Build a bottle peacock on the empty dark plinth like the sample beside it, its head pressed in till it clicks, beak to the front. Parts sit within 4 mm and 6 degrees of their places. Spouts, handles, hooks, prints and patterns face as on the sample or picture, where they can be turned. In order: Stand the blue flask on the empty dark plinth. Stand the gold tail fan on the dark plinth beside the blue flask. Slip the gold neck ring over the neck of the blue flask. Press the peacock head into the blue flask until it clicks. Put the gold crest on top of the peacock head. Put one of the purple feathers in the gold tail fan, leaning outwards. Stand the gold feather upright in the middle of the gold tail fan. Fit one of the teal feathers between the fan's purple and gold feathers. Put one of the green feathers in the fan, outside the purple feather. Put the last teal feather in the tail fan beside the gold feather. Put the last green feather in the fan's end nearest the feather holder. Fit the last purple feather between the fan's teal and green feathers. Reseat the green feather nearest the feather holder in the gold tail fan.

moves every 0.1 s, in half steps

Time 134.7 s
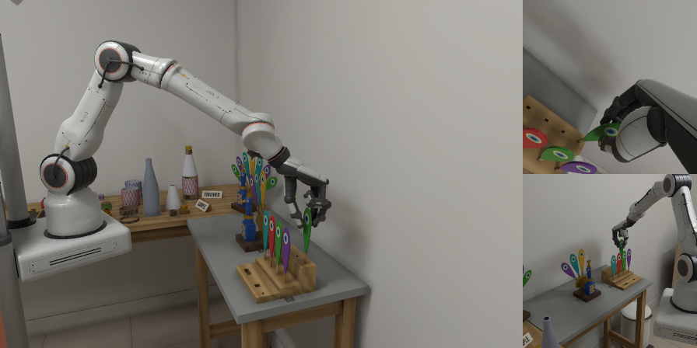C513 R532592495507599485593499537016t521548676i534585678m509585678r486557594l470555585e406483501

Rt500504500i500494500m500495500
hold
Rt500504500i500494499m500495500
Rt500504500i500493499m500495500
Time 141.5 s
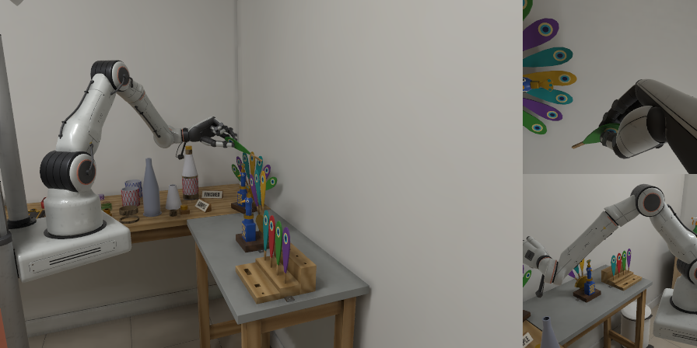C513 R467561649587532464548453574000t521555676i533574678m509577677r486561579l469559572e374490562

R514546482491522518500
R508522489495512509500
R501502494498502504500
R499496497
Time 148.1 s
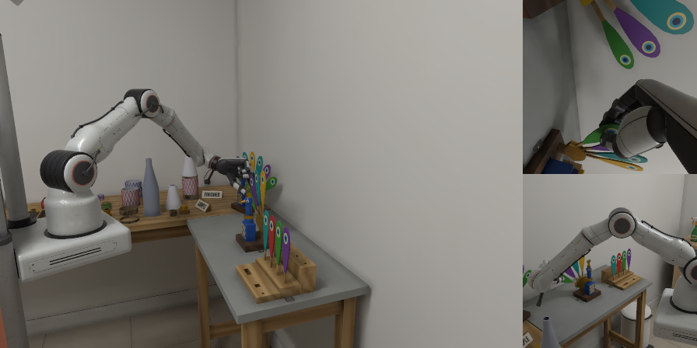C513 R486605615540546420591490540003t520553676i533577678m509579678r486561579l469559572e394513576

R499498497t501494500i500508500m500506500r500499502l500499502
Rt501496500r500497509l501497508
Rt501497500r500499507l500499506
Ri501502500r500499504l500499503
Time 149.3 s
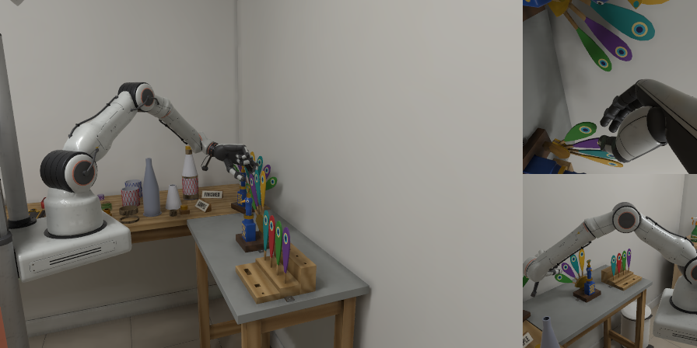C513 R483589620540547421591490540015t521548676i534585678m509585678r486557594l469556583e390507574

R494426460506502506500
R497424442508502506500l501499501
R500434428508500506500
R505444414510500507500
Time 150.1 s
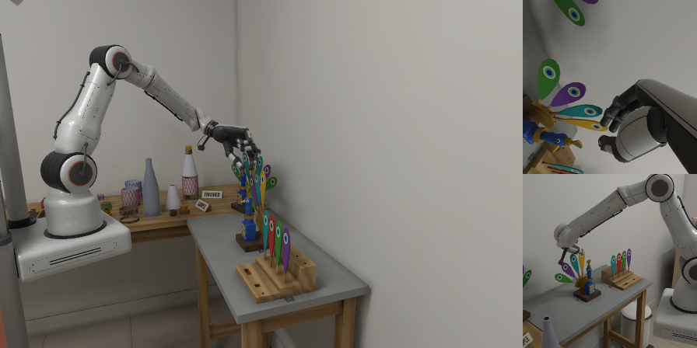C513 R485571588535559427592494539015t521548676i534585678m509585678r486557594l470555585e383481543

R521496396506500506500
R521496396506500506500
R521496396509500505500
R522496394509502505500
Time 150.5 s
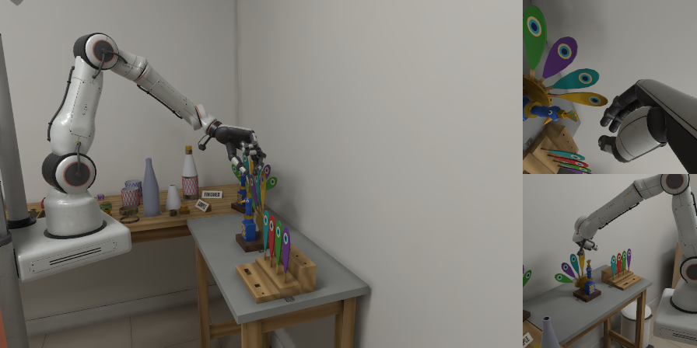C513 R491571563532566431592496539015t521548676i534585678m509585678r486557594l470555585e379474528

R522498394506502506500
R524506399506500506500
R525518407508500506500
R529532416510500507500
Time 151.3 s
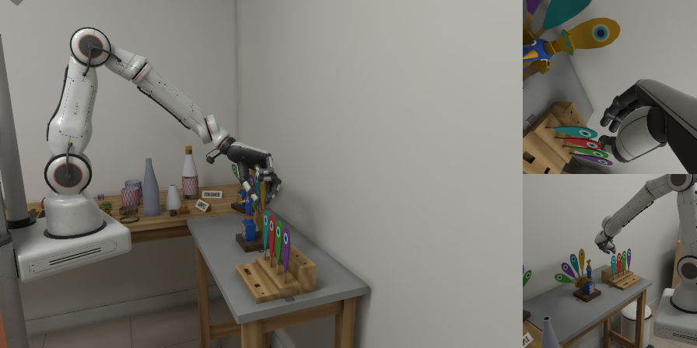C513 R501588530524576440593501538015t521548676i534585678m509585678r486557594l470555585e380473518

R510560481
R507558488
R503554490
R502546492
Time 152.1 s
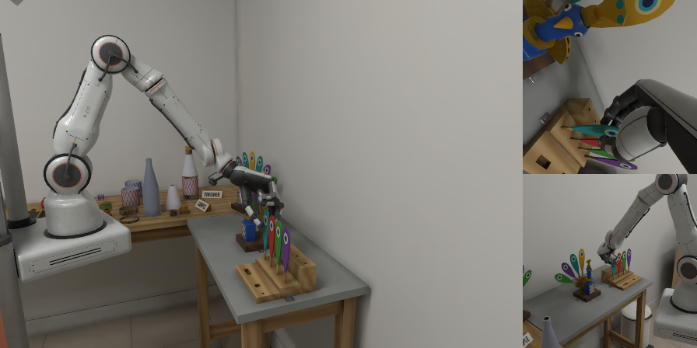C513 R503605526524576440593500538015t521548676i534585678m509585678r486557594l470555585e393477521

hold
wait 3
R497498501
hold
hold
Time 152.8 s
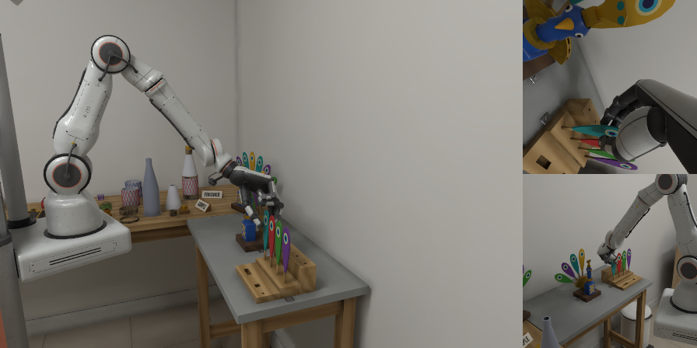C513 R503605527524576440592500538015t521548676i534585678m509585678r486557594l470555585e392477521

hold
Rt500504500i500496500m500495500
hold
Rt500504500i500495500m500495500
Rt500504500i500495500m500495500
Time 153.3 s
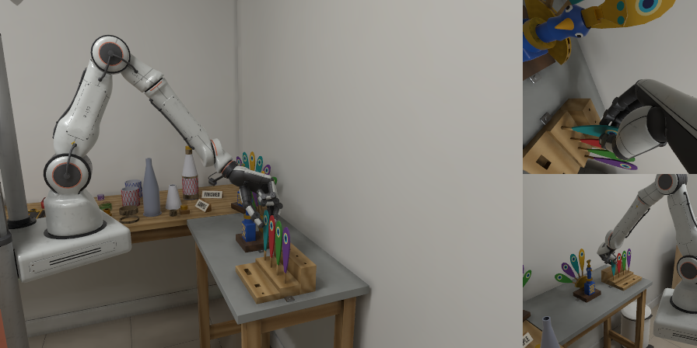C513 R503605527524576440592500538007t521552676i534581678m509580678r486557594l470555585e392477521

Ri500495500m500495500
Rt500504500i500495500m500495500
Rt500501499i499499499m500499499
Rt501509497i499497498m500497498r500501497l500501498
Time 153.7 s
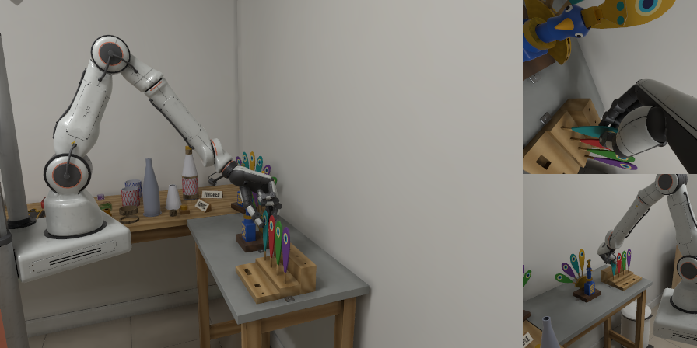C513 R503605527524576440592500538002t521553677i534577678m509576678r486557594l470555585e392477521

Rt502517494i498494497m499494496r500500496l501500496
Rt502519493i498492497m499492496r500500496l501501496
R500496500r500500496l501501496
R500492500t502517494i498491497m500492496r500500496l501501496
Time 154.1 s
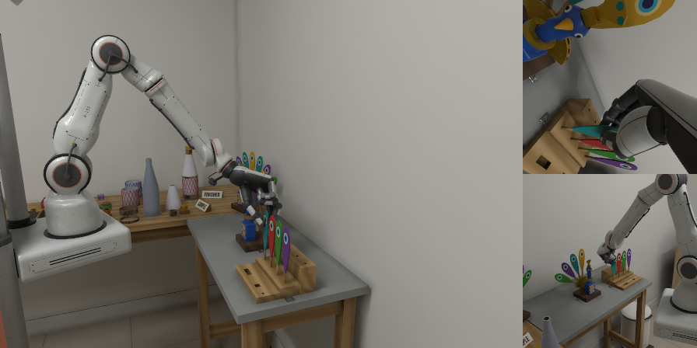C513 R503605527524576440592500538000t521556675i533577677m508576677r486557589l470556580e392477521

R498484499r500500496
R498474499r499501496l500500497
R498464499r499501496l500500497
R498456499
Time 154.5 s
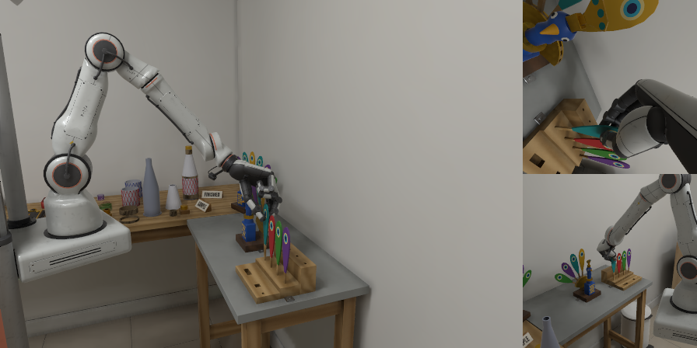C513 R503599527525576440592500538000t521556676i533576678m509576677r486558584l470557575e389476520

R498452504502500501500r500501496l500501497
R500452513504500502500
R504452527508500502500
R506454544512500504500r499502499l500502499
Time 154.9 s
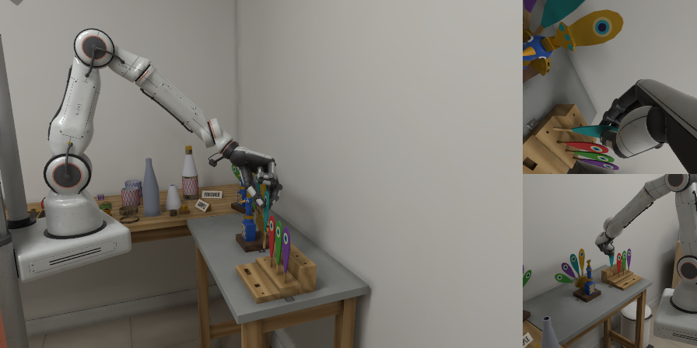C513 R504588531524579444592499538000t521556676i533576678m509576677r486558581l469558573e383474518

R508452561518500505500
R510454575522502505500
R509456582524502506500r500502499
R509460582524500506500
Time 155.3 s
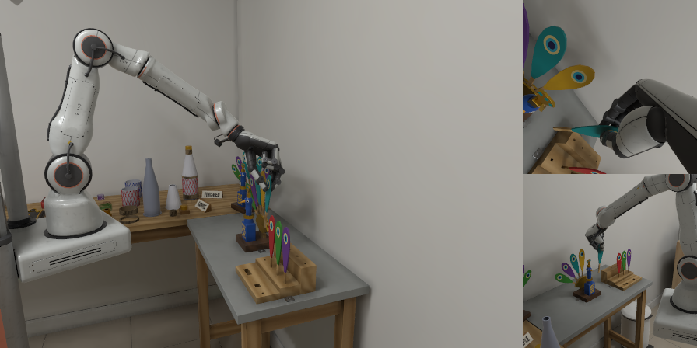C513 R506580547520587455593497537000t521556676i533576678m509576677r486560580l469560572e382473519

R507468572520498504500
R506482557516500504500
R502498539512500504500
R500510525508500502500
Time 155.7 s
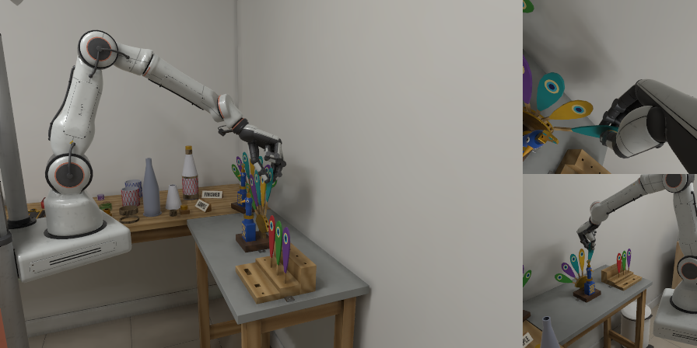C513 R507577561518593467593496537000t521556676i533576678m509576677r486561579l469560572e384474521

R498514512
R495512504
R496508500
hold
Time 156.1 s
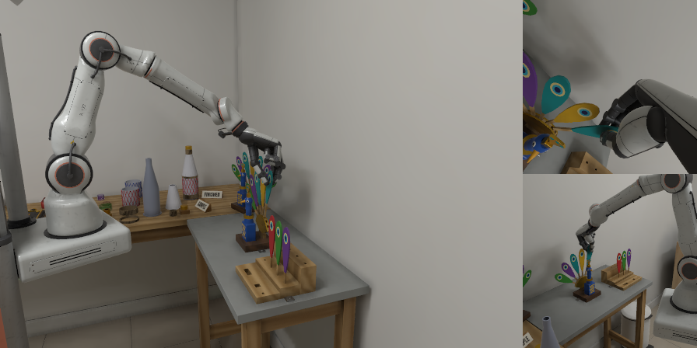C513 R507580563517593467593496537000t521556676i533576678m509576677r486561579l469560572e385475522

hold
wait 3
R500498500
R499500502
R498502504
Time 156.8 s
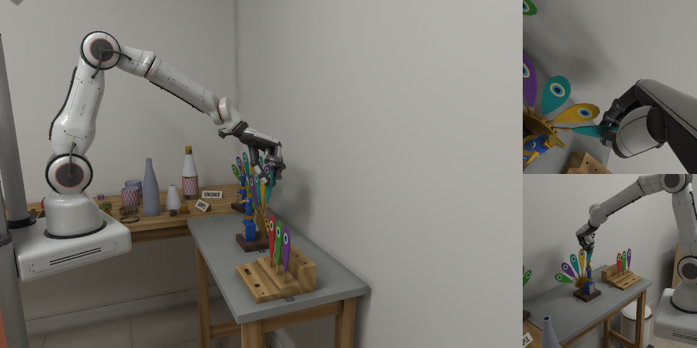C513 R507580563518593468593495537000t521556676i533576678m509576677r486561579l469560572e385475522

R496504503
R497504501
R497504501
R497506501
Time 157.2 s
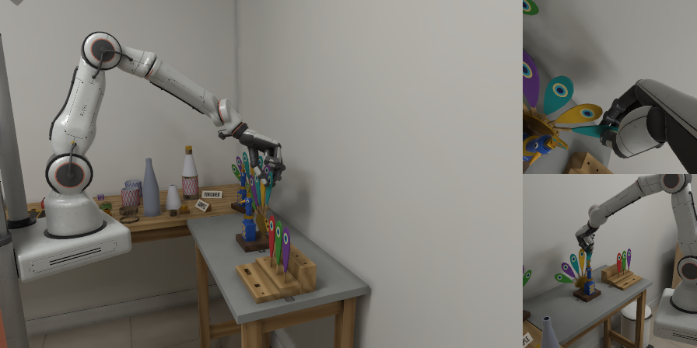C513 R507581564518593467593495537000t521556676i533576678m509576677r486561579l469560572e385475522

R497508501501498498500
R497512501503496499500
R497512501502496501500
R497512501502496501500
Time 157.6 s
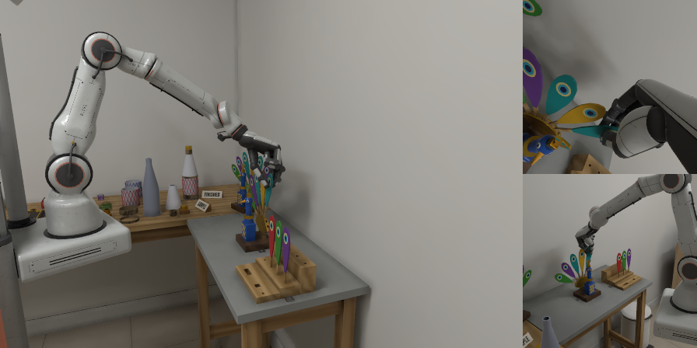C513 R507583564519593469592495539000t521556676i533576678m509576677r486561579l469560572e386475522

R496514503
R496514500500498500500
R496514503
R496514503
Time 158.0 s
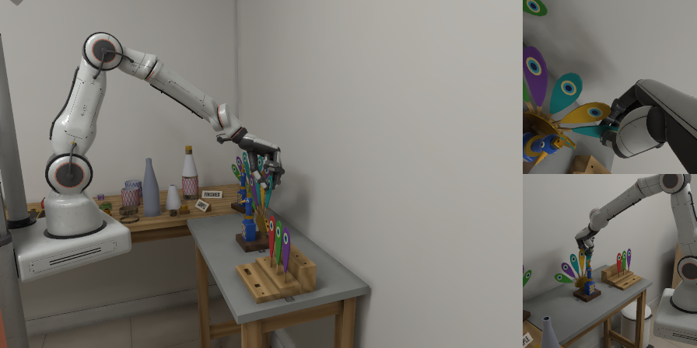C513 R506585565519593469591495541000t521556676i533576678m509576677r486561579l469560572e386475523

R496514503
R496512503i499493497m499491496
R496512503
R497510501
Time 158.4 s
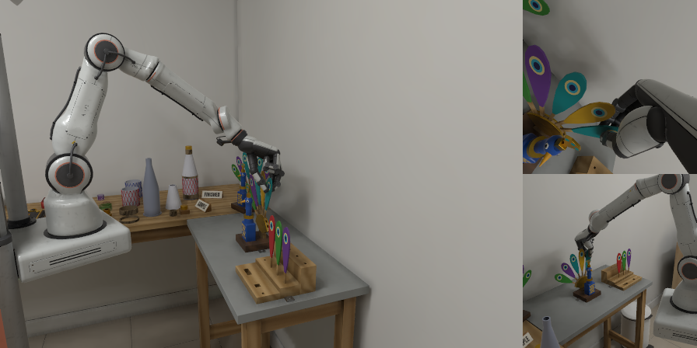C513 R506587566519593469591494541000t521556676i534576677m509576677r486561579l469560572e387476523

R498498499
R499498497
hold
hold
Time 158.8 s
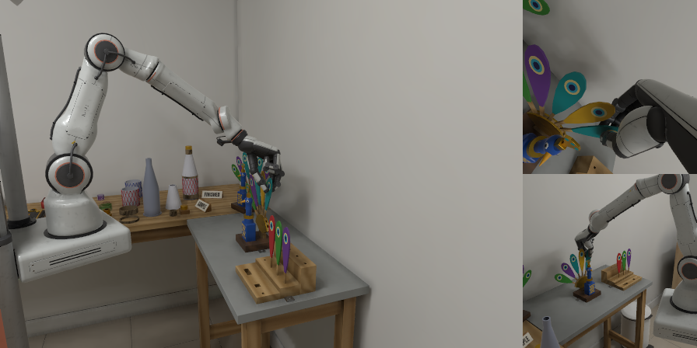C513 R506587565519593469591495541000t521555676i534577678m509577678r486561579l469560572e387476523

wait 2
Rt502512496i499494498m499493497
Rt501504499i499498500m500498499
Rt500499500i500501500m500501500
Rt500499500i500501500m500501500
Rt500498500i500502500m500502500
Rt500498500i500503500m500502500
Rt500495500i500505500m500507500r500499502l500499502
Rt501495500i500505500l500500504
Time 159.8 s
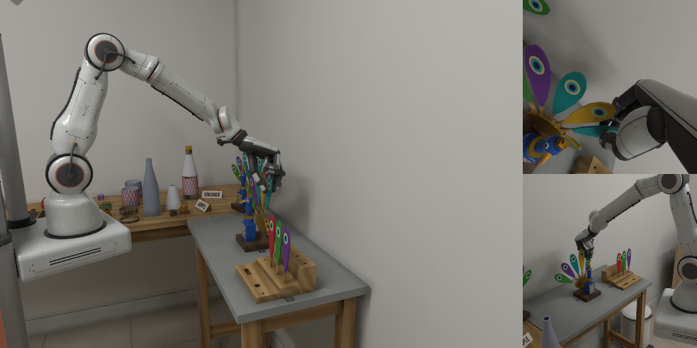C513 R506587565519593469591495541010t520551676i534582678m509582678r486560581l469559573e387476523

Ri500504500r500497508l500498505
Rr500498505l501497508
R497496496r500496506l501498505
R499492493t500499501r500498505
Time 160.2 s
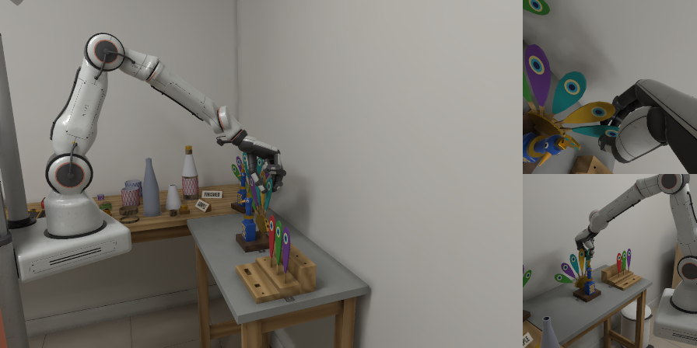C513 R506587565519593469591495541015t521548676i534584678m509585678r486556588l469557581e387476523

R502484488i500501500l501500502
R507472479r500500503
R511462470r500501502l500500502
R518458462498500499500r500501502l500499502
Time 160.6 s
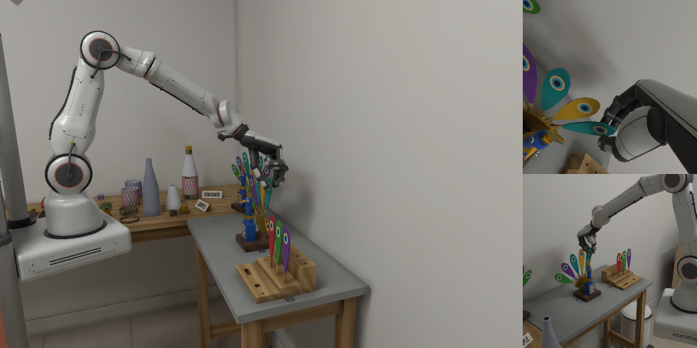C513 R508580560519593469591495541016t521547677i534585678m509585678r486556592l469557583e385475521

R524460451496500498500r500501502
R528474443492502498500l501499501
R530490435488502496500
R525506423484502496500
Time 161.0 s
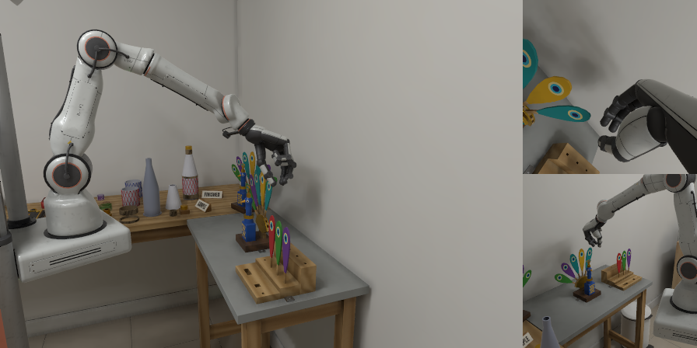C513 R515576547521591463591496540016t521547677i534585678m509585678r486557594l470555584e385474518

R519518413482502495500
R510524404485502494500
R503526400485502494500
R493524401485502494500
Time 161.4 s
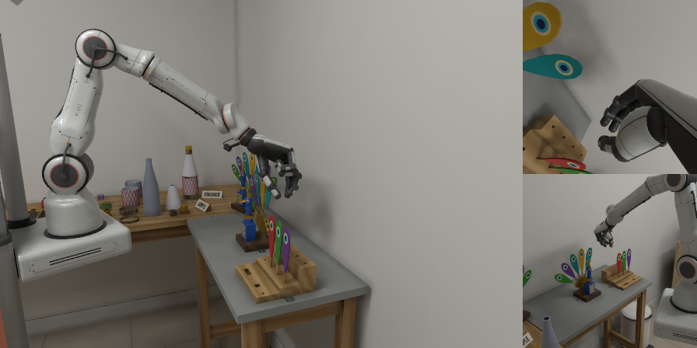C513 R517581525523585452592498539016t521547677i534585678m509585678r486557594l470555584e386474515

R486524407482502495500
R480526419482502495500
R477532433487502495500
R481540451490502497500
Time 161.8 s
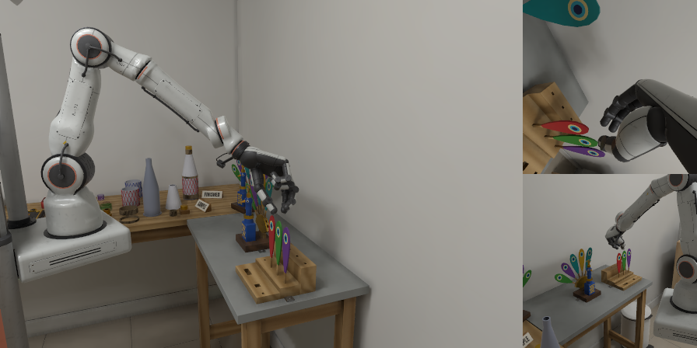C513 R512588508525579443592499538016t521547677i534585678m509585678r486557594l470555584e385474513

R487546468492500498500
R494552481494500499500
R500554487
R503550490
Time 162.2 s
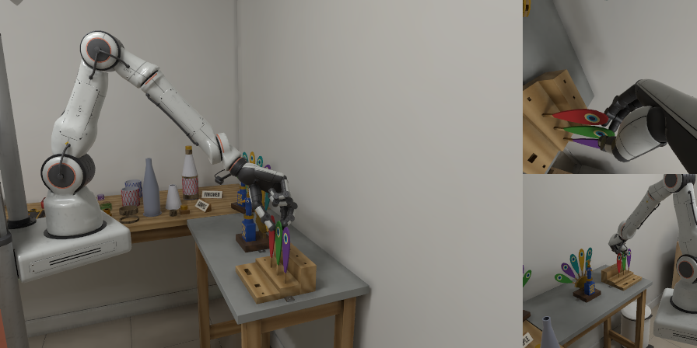C513 R512599503525577441592500538016t521547677i534585678m509585678r486557594l470555584e391476513

R501542494
R500528496
R500516496
hold
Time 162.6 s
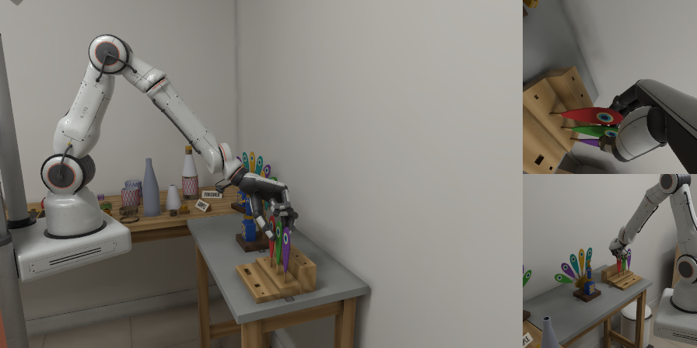C513 R512605502525577441592500538016t521547677i534585678m509585678r486557594l470555584e396478513

hold
hold
hold
Rt500504500i500498500m500497500
Rt500506500i500496500m500495500
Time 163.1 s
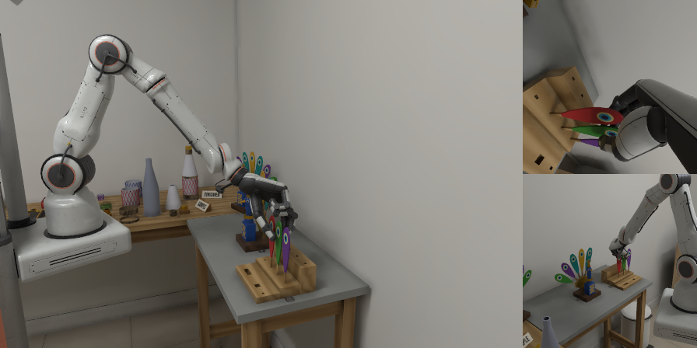C513 R512605502525577441592500538013t521549677i534584678m509583678r486557594l470555584e397478513

Rt500506500m500495500
Rt500506500i500496500m500495500
Rt500505500i500496500m500495500
Rt500505500i500496500m500495500
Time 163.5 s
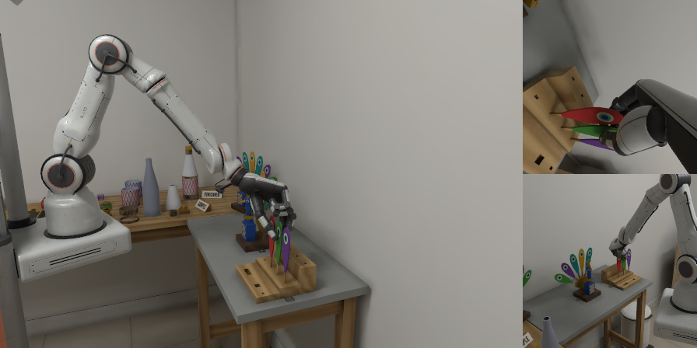C513 R512605502525577441592500538002t521555677i534579678m509578678r486557594l470555584e396478513

Rt500500499i500495500m500500499
Rt500500499i500495500
Rt500507498i499499500m499496499
Rt501516496i498497498m499492498r500501497l500501497
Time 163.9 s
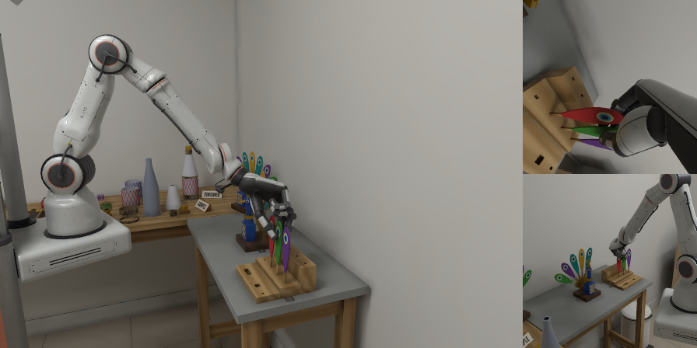C513 R512605502525577441592500538001t521555677i534577679m509577678r486557594l470555584e396478513

Rt502523493i498494497m499489496r500500496l501500496
Rt502523492i498491496m499489495r500500496l501501496
Rr500500496l501501496
R498494499t502521492r500500496
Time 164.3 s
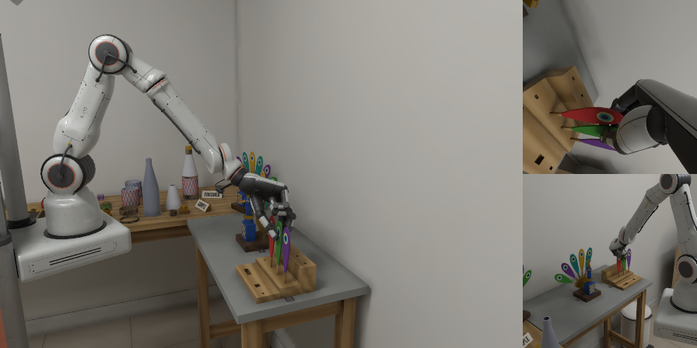C513 R512605502525577441592500538000t521557677i534577678m509577678r486557588l470557579e396478513

R498488499r500501496l500501497
R497476501m499489494r500501496l500501497
R499466502
R500458500r499501496l500501497
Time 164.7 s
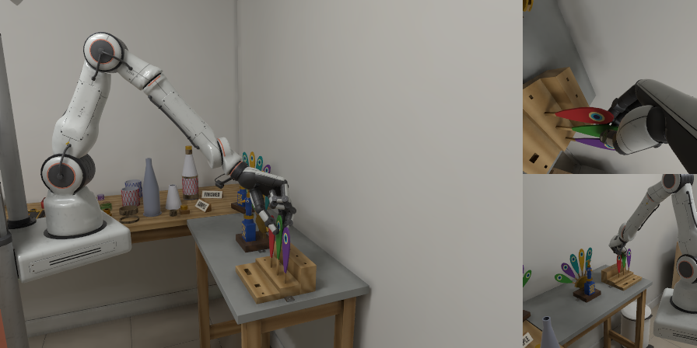C513 R512600502525577441592499538000t521557677i534577678m509577678r486558584l470558576e393477513

R500454500
R505450498502500496500r499501497l500501497
R516450500505502491500
R531452501508502486500r500502498
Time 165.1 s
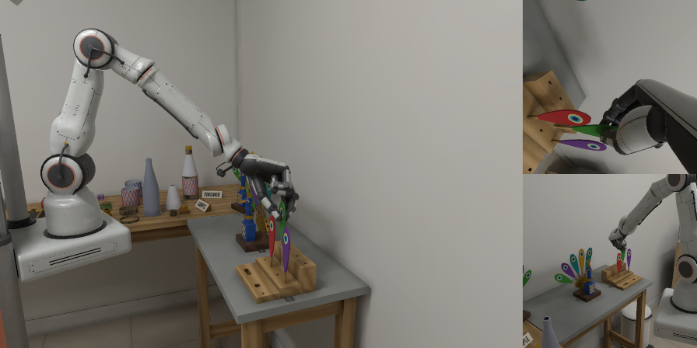C513 R515589502528577442592494538000t521557677i534578678m509577678r486559580l469559573e388474512

R546452504511502479500
R556450509514500474500
R560452516518496471500
R560452523520494470500
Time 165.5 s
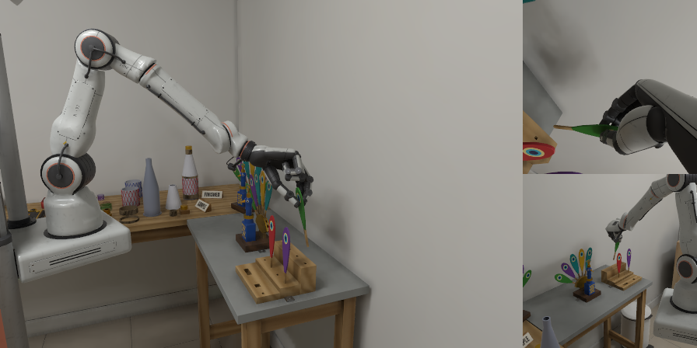C513 R527580505541576450590475536000t521557677i534578678m509577678r486560579l469559572e389475511

R556456532523490474500
R548460541526486477500
R539466546526484480500
R532472551528480485500
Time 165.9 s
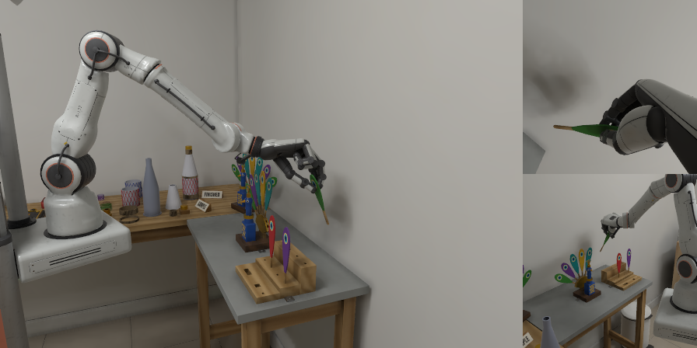C513 R540570515559575471579452538000t521557677i534578678m509577678r486560579l469559572e392476511

R523480555530478491500
R511490556529478497500
R504496556528476503500
R495504552527476510500t501520493m499488494r499501500
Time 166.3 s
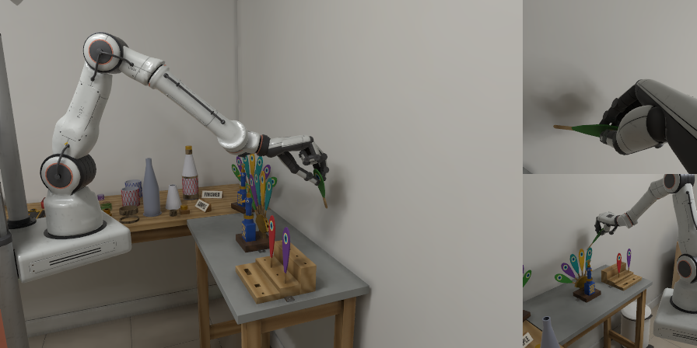C513 R544569529562579497573444539000t521557677i534578678m509577678r486560579l469559572e395477510

R488514548526478514500
R480522542524480519500
R473526533521482525500
R468532526519486528500
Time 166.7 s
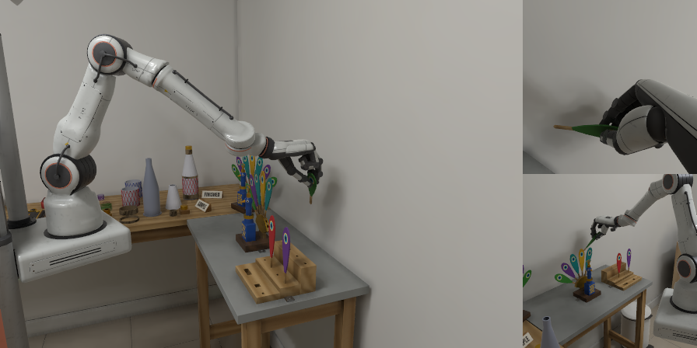C513 R539574539548586518576449541000t521557677i534578678m508576678r485561580l469559572e398479508

R464538517515488531500
R462542507512492533500
R462542495508496536500
R462544487505500537500
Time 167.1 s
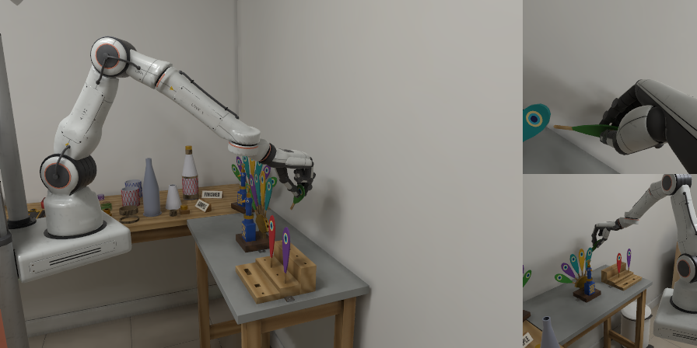C513 R530584540524593527585466541000t521557677i534578678m508576678r485561580l469559572e401480507

R464542479501504537500
R464542474497506535500
R467540473497508532500
R470538480496508525500
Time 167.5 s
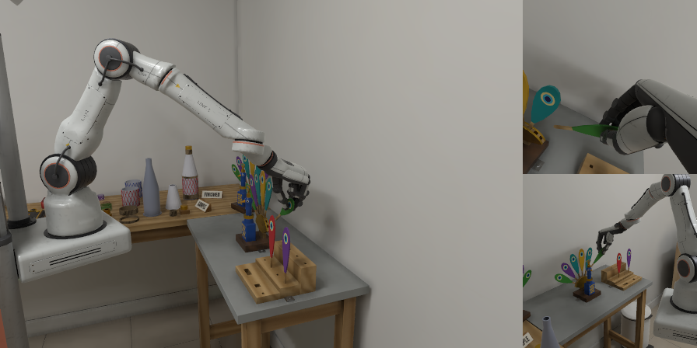C513 R521594535501597526593489536000t521557677i534578678m508576678r485561580l469559572e404482506

R475532491497506519500
R480524503496504512500
R485516510497502505500
R489510512
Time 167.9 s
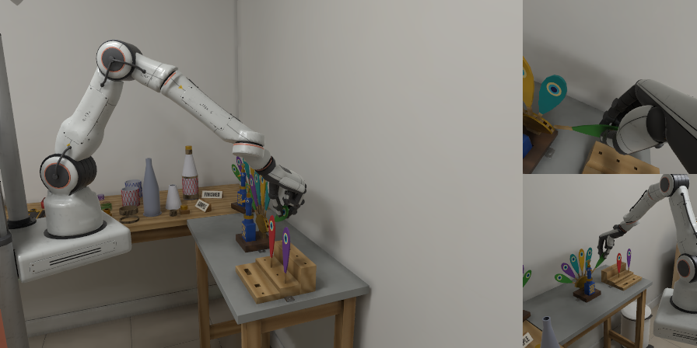C513 R518599535495597525594496534000t521557677i534578678m508576678r485561580l469559572e405482506

R493506510t501519493m500487493
hold
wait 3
R497498501
R496500500
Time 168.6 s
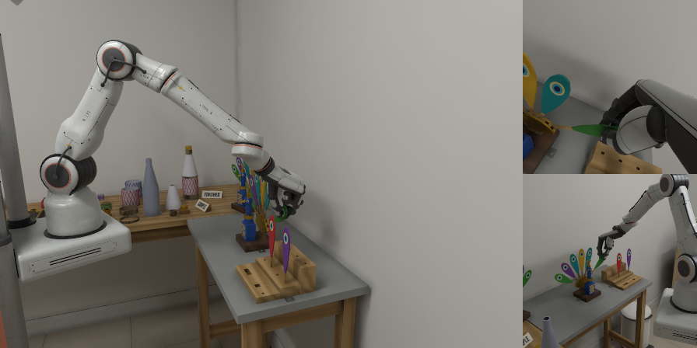C513 R517600536495597525594496534000t521557677i534577678m510576678r485561580l469559572e405482507

R493502501
R492502502
R495500504
R497500505
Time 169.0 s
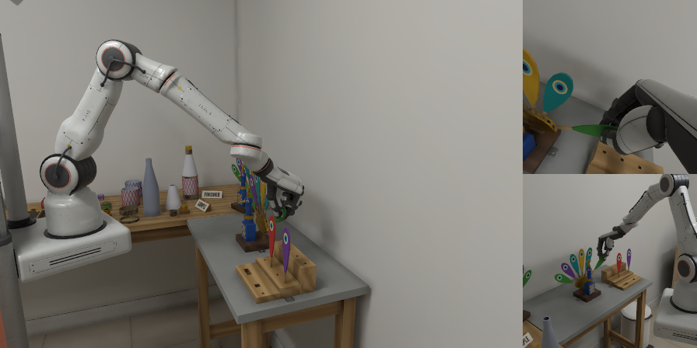C513 R516600537495597525594496534000t521557677i534577678m510576678r485561580l469559572e405482507

R494504506
R494506508500498500500
R493506512501496498500
R496498500500500500500
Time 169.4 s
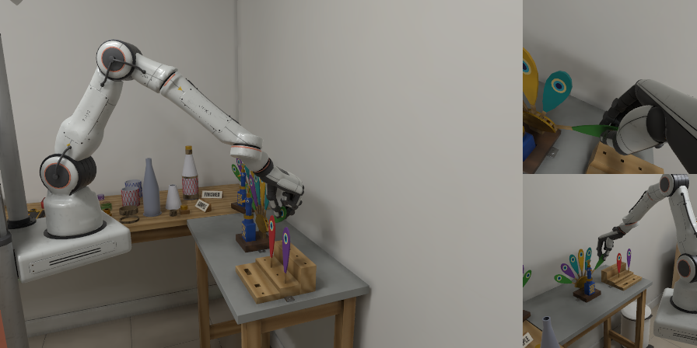C513 R516601537496597525594496534000t521557677i534577678m510576678r485561580l469559572e405482507

R495500497500500500500
hold
hold
hold
hold
